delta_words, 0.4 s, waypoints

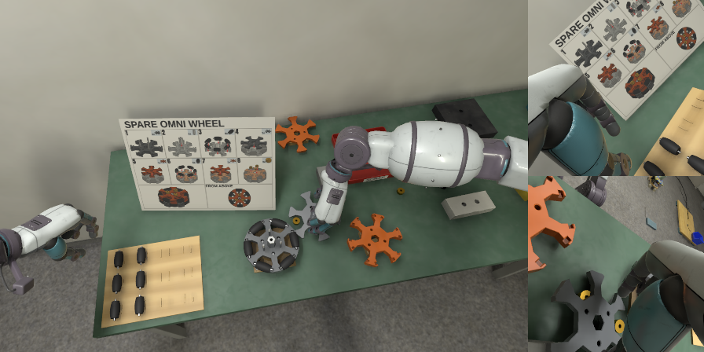R 122 844 376, -27 93 25, -22 19 -96, 56, tips 21 6 153, 21 110 155, 9 54 93. L -438 699 243, 0 100 1, -32 1 -95, 14, tips 22 -34 153, 23 -82 155, 9 -54 93. Base. Camera 1687, -3 86 51, 100 3 0

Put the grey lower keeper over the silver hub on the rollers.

R right 3 down 31 away 4 tipaway 1 ccw 1 close 1t500500500i500500500m500500500 L open 1t500500500i500500500m500500500 B500500500
